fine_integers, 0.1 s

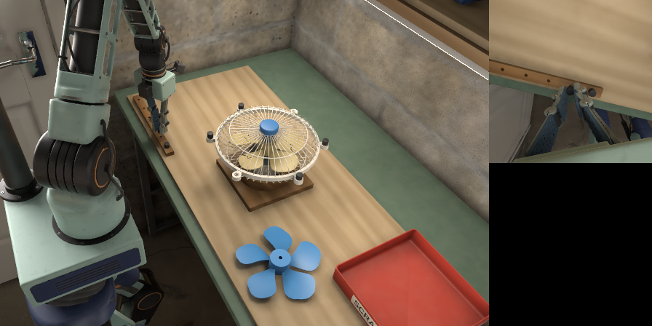R 291 358 68, 0 0 -100, 50 -86 0, 14. Base. Camera 7 -619 913, 36 61 -70, 88 -47 5
29066,35756,6796,-30312,-8180,16,1423,0,0,0

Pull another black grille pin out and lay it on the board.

29113,35845,6296,-30313,-8182,17,46,-10,-16,0
